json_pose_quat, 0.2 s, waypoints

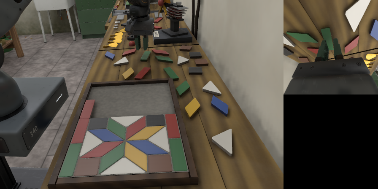R 426 403 45, 0 -1 -100, -99 11 0, 18. Camera 541 -528 365, -12 86 -50, 99 10 -6
{"arm": {"position": [0.426, 0.403, 0.045], "rotation": [0.002, 0.668, -0.745, 0.002], "gripper": 0.018}}

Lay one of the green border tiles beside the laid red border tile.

{"arm": {"position": [0.427, 0.404, 0.046], "rotation": [0.001, 0.664, -0.747, 0.002]}}
